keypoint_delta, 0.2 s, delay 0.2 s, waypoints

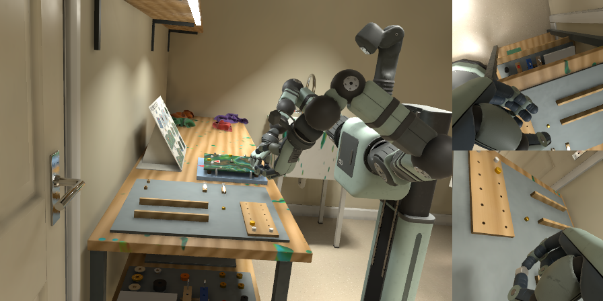R 159 408 1320, 0 100 -1, -70 -1 -72, 2, tips 15 27 90, 15 47 92, 6 37 53, -8 36 47. L 101 232 872, -61 24 76, -15 -97 18, 25, tips 12 -21 105, 18 -58 106, 4 -58 106, -10 -58 102. Base. Camera 500, 2 24 97, 100 -9 0

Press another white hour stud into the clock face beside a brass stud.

R498499554497501497503501503t501507497i501494496m500500500r500499501 L500500500499496501501504500t500500500i500500500m500500500r499500500 B500499500
